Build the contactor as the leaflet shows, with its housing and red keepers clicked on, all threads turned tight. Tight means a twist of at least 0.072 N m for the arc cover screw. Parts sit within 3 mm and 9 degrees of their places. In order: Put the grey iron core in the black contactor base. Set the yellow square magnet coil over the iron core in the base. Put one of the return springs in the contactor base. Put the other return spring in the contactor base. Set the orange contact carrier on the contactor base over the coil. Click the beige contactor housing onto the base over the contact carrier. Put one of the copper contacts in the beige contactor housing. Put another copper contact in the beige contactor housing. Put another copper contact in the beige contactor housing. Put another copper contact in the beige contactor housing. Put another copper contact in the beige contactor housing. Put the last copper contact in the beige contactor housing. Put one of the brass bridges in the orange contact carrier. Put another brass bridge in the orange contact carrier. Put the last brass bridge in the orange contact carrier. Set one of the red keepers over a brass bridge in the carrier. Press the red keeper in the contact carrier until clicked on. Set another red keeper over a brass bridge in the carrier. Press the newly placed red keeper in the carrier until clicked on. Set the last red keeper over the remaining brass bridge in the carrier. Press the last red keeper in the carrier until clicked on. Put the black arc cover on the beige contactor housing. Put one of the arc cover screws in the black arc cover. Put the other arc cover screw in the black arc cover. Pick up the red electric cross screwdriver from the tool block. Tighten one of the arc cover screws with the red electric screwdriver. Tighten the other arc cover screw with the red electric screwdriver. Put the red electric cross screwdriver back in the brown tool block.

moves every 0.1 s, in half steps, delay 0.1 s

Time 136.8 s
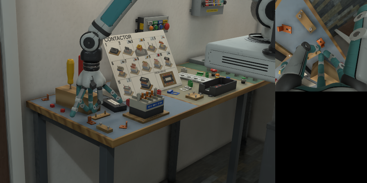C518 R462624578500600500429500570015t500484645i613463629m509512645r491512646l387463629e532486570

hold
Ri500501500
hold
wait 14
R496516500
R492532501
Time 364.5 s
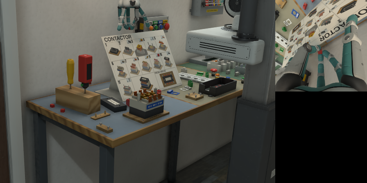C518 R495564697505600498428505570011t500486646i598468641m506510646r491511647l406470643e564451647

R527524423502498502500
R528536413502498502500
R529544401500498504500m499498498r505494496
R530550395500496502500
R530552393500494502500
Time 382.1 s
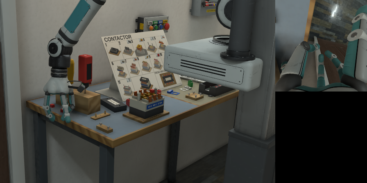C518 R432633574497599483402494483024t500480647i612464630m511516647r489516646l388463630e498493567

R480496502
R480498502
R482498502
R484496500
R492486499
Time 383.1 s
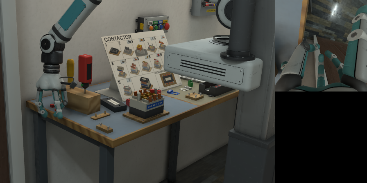C518 R425628574497599483402494483024t500480647i612464630m511516647r489516646l388463630e497495566

hold
hold
R478492518
R453486537
R448486541
R457488534
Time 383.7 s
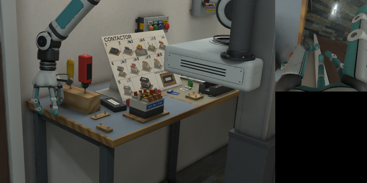C518 R420627578497599483402494483024t500480647i612464630m511516647r489516646l388463630e496498567

R476492520500500500500
hold
hold
hold
R502496500
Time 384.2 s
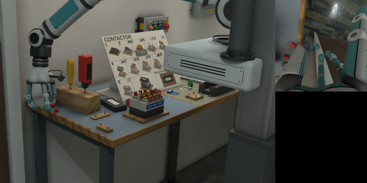C518 R414625583498599483402495483024t500480647i612464630m511516647r489516646l388463630e495504569

hold
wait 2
R518508504
R533520507
R533526507
R520524504
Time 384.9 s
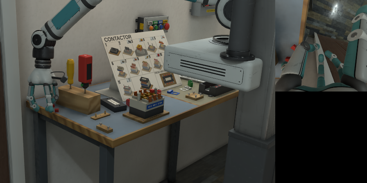C518 R417628584498599483402495483024t500480647i612464630m511516647r489516646l388463630e495503570

R510522501
R504520502
R494510505
R487502507
R483498508
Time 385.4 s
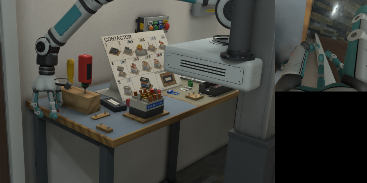C518 R418633585498598483402495483024t500480647i612464630m511516647r489516646l388463630e495507571

R483496508
R483496508
R483496508
R483498508
R484496506
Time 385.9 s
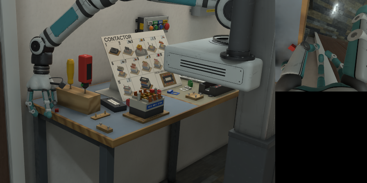C518 R413633587498599483402495483024t500480647i612464630m511516647r489516646l388463630e494513571

R492486503
R502476500
R504470500
R502474500
R500484502
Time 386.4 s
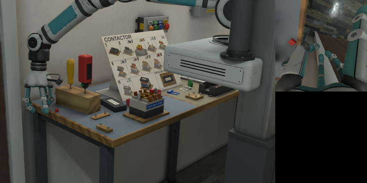C518 R411630588498599483402495483024t500480647i612464630m511516647r489516646l388463630e494512571

hold
hold
hold
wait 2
R504496498
hold
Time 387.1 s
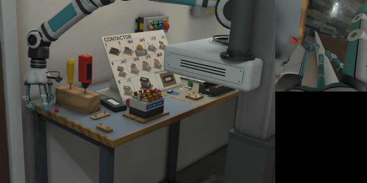C518 R410628588498599483402495483024t500480647i612464630m511516647r489516646l388463630e494512571

hold
hold
R520500500500486500500
R534506501500474500500
R534510501500476500500
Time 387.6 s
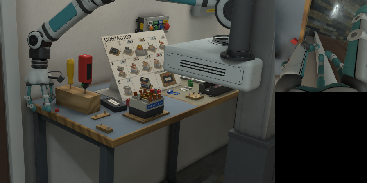C518 R413628588499599483403495476024t500480647i612464630m511516647r489516646l388463630e494510571

R524514500500484500500
R512518501500492500500
R504520502
R496512504
R491500507
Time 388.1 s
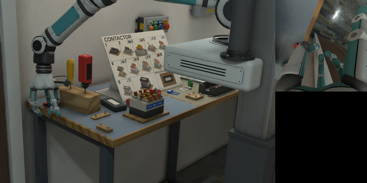C518 R416633588501598483406495466024t500480647i612464630m511516647r489516646l388463630e494511572

R487496507
R489494507
R494486505
R502476500
R502472500
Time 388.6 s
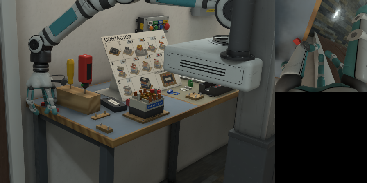C518 R413632590501599483406495466024t500480647i612464630m511516647r489516646l388463630e494515573

R502474500
hold
R502494500
hold
hold
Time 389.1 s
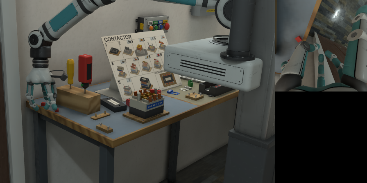C518 R413628589501599483406495466024t500480647i612464630m511516647r489516646l388463630e495511572

R499494492498512502500
R496492484494526503500
R494490476492540503500
R489490473490548505500
R491490471488548503500
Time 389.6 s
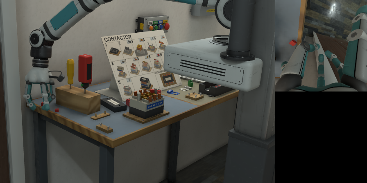C518 R411627586495598479401492489024t500480647i612464630m511516647r489516646l388463630e495509572

R491492473488542503500
R494500480490530501500
R499508490494518501500
R502516496
R504518498
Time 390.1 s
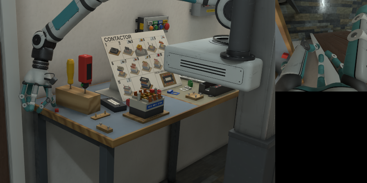C518 R409627580487596474402491518024t500480647i612464630m511516647r489516646l388463630e495506571

R509512491
R513500485
R514496481
R514494483
R509486491
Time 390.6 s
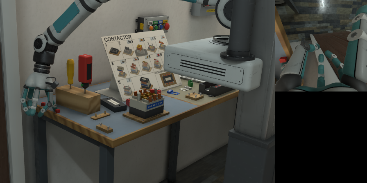C518 R411630577487596474402491518024t500480647i612464630m511516647r489516646l388463630e495505570

R504474500
R502472502
R504476498
R504484498
hold
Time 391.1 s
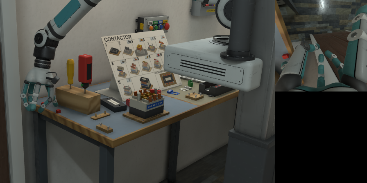C518 R412625576487596474402491518024t500480647i612464630m511516647r489516646l388463630e496500569

hold
hold
R502488518506498499500
R501478536512496497500
R501468548516494494500
R500466558519492492500
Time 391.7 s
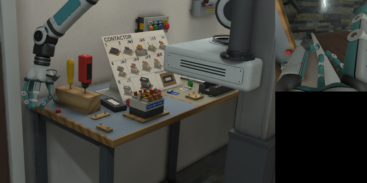C518 R411622580488597478402491516024t500480647i612464630m511516647r489516646l388463630e497499569

R499464572523490490500
R502470582525490490500
R502488580521492492500
R501506574516494494500
R498522566510500497500
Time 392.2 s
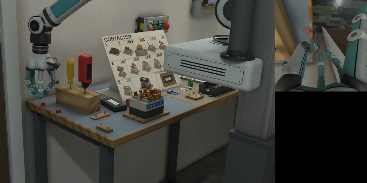C518 R411615600497600497400497507024t500480647i612464630m511516647r489516646l388463630e497502572

R496526561506504499500
R499530552504506502500
R500528546502508502500
R500526538500508502500
R501522534500506502500
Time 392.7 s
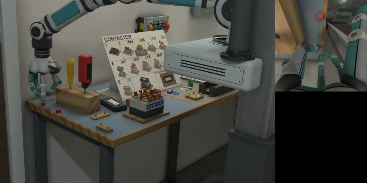C518 R410623616498600502401498510024t500480647i612464630m511516647r489516646l388463630e496516578

R502512520502504502500
hold
hold
R504498500
hold
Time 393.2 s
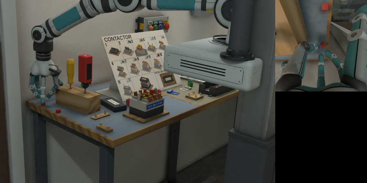C518 R409626620498600503401497513024t500480647i612464630m511516647r489516646l388463630e496522580

R504498500
hold
hold
R500514496
R497530492
R499538492
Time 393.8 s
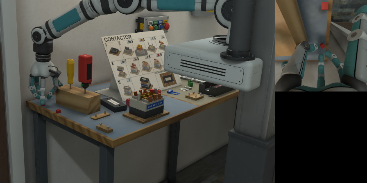C518 R409629620498600503401497513024t500480647i612464630m511516647r489516646l388463630e496523580

R500530496
R502516498
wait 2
R504498500
Rt500502500i501500499m499498500r501499500
Rt500505500m497495500r502497500
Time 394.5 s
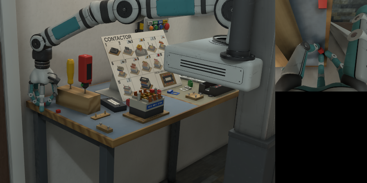C518 R408634619498600503401497513023t500480647i612464630m511516647r489516646l388463630e496532580

Rt500505500
Rt500506499i502499498m497495499r503496500
Rt500506499m496495499r503496500
Rt500501499m499499499r501498500
Rt500504498i501500499m498497498r501498498
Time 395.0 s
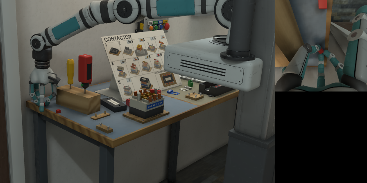C518 R409634619498600503401497513014t500485648i612464630m508512648r491513647l388463630e496531580

Rt500507496i498501502m496494496r503495496l502501502
Rt500509495i494502505m496493496r504495496l506502505
Ri493502506l508503507
Ri493502505l508502506
Rt500508496i494502505l504501503
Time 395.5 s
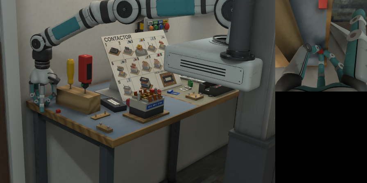C518 R409634619498600503401497513013t500486646i606466636m508512647r492512646l396466637e496532580

Rt500505497i495502504m498495497r501497498l502501501
Ri496501503l499500499
R504492500i499500500
R504484500i502499499r502497499l496499497
R504468500i501500499m498495498
